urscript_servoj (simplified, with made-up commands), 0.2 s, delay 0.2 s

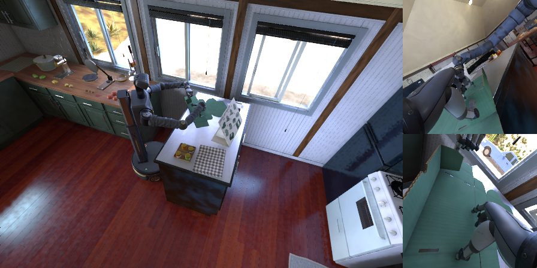R joints 80 21 -72 67 93 -66 -29, 638 -20 12, 1 1 -100, 33 94 1, 74, tips 15 -15 121, 15 104 124, 6 44 74, -10 40 66, -21 39 60. L joints 56 49 -46 83 138 -69 -71, 541 156 79, 2 -67 -74, -2 74 -67, 25, tips 17 -19 106, 16 -74 108, 6 -44 74, -10 -40 66, -22 -39 59. Torso joints 609. Base. Camera 194 -1512 1327, 20 65 -73, 97 -25 4
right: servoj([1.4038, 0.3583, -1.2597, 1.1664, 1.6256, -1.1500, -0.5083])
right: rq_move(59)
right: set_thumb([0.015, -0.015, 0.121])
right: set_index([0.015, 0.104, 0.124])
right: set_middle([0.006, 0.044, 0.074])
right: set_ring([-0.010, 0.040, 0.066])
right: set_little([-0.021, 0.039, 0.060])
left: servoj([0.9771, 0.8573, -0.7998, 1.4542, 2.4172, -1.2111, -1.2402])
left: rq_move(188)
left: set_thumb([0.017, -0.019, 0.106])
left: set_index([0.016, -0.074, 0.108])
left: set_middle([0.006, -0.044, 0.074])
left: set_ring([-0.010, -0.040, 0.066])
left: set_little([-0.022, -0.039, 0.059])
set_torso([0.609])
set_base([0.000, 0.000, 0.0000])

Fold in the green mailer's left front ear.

right: servoj([1.3812, 0.3515, -1.2706, 1.1493, 1.6217, -1.1412, -0.5240])
right: rq_move(99)
right: set_thumb([0.017, -0.008, 0.123])
right: set_index([0.017, 0.092, 0.127])
right: set_little([-0.022, 0.039, 0.061])
left: servoj([0.9879, 0.8199, -0.8559, 1.5732, 2.3682, -1.0649, -1.1660])
left: rq_move(189)
left: set_thumb([0.016, -0.019, 0.106])
left: set_ring([-0.010, -0.040, 0.067])
left: set_little([-0.021, -0.039, 0.060])
set_base([0.000, 0.000, -0.0001])
